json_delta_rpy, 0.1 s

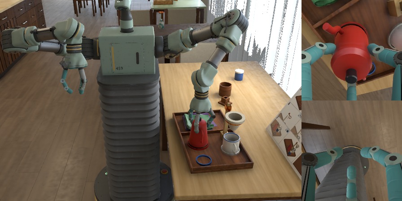R 423 -190 339, 25 0 -97, -70 -70 -18, 38, tips 0 -27 147, 23 13 146, -23 13 147. L 376 326 117, 0 0 -100, -11 99 0, 62, tips 0 39 146, 34 -19 146, -34 -20 146. Base. Camera 1552 88 883, -88 1 -47, 3 100 -2

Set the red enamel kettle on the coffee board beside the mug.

{"right": {"grip": 0.27}, "left": {"position": {"x": 0.2, "y": -0.4, "z": -2.1}, "grip": 0.33}}
